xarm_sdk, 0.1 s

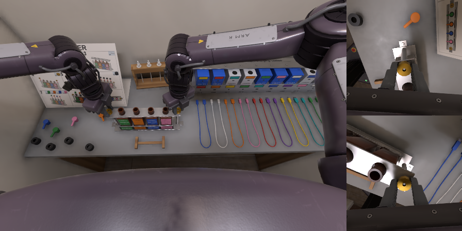R 449 -25 134, 0 0 -100, 53 -85 1, 25. L 447 267 132, 0 0 -100, 97 -25 0, 25. Base. Camera 122 0 679, 48 -1 -88, -1 -100 0
right.set_servo_cartesian([448.7, -25.4, 133.7, 179.7, 0.0, 31.9])
right.set_gripper_position(195)
left.set_servo_cartesian([447.0, 267.0, 132.4, 179.9, 0.0, 75.3])
left.set_gripper_position(195)
base.move(0.0, 0.0, 0.0)

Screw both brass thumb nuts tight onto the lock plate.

right.set_servo_cartesian([448.9, -24.6, 134.0, 179.7, 0.1, 31.4])
right.set_gripper_position(311)
left.set_servo_cartesian([446.2, 266.7, 132.5, 179.9, 0.1, 74.4])
left.set_gripper_position(311)
base.move(0.0, 0.2, 0.0)
